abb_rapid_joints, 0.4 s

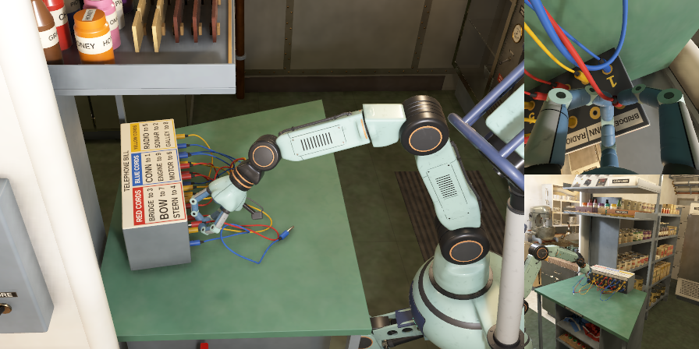R joints 5 8 91 27 31 -68, 633 8 99, 64 17 -75, 49 66 57, 5, tips 0 -8 131, 12 10 132, -8 -2 130. Torso joints 82. Base. Camera 534 1001 1112, -4 -76 -65, -100 4 2
MoveAbsJ [4.6,7.6,91.2,26.9,31.0,-68.0], vmax, fine, tool0;
g_MoveTo 5.3;
Set_thumb [0.0,-7.7,130.8];
Set_index [11.7,10.4,132.3];
Set_middle [-8.3,-2.2,130.2];
Set_torso [81.6];
Set_base [0.0,0.0,0.0];

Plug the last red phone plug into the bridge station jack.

MoveAbsJ [4.4,9.5,89.2,28.2,30.0,-68.8], vmax, fine, tool0;
g_MoveTo 0.0;
Set_thumb [0.0,3.3,123.5];
Set_index [-4.8,-3.3,118.0];
Set_middle [6.5,-4.0,119.0];
Set_base [0.1,0.0,0.0];
